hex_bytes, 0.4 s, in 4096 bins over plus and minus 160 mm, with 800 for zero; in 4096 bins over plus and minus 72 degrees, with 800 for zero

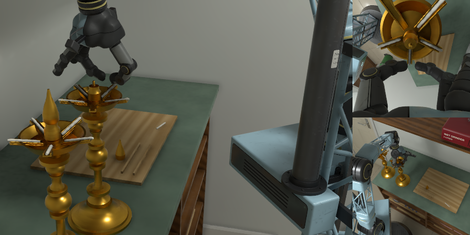R -146 403 1051, 12 97 21, -87 0 50, 16, tips 0 -21 158, 30 125 157, 0 19 160, -30 124 157. Base. Camera 756, 1 43 90, 100 -3 0

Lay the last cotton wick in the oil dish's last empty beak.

4808FD8CE7FC8437FDE53800800800800800800800800800800800800800800800
